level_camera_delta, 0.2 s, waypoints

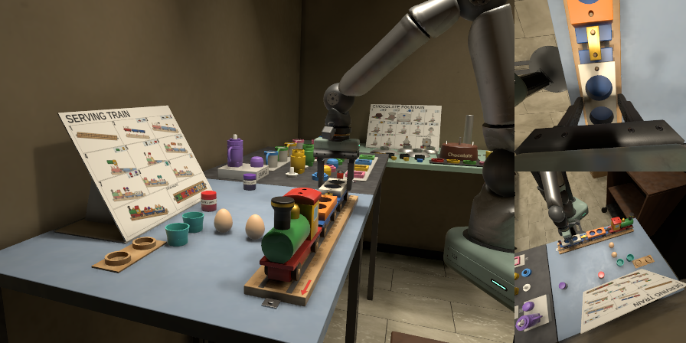R 207 246 1024, 0 100 -1, -93 0 36, 63. Camera 318, 0 20 98, 100 -1 0

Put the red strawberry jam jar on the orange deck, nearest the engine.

R490469499500500500494
